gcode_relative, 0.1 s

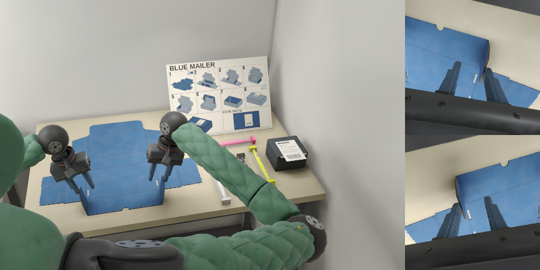R 746 -185 940, -6 27 -96, -23 93 28, 40. L 690 47 939, 8 -27 -96, -23 93 -28, 40. Base. Camera -293 -334 1880, 81 1 -59, 2 -100 2

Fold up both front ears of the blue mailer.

T1 G91 G1 X-3.0 Y13.7 Z-6.6 A2.1 B0.6 C-0.3 S40.5
T2 G91 G1 X3.5 Y-14.5 Z-6.9 A-2.4 B-0.9 C0.1 S39.7
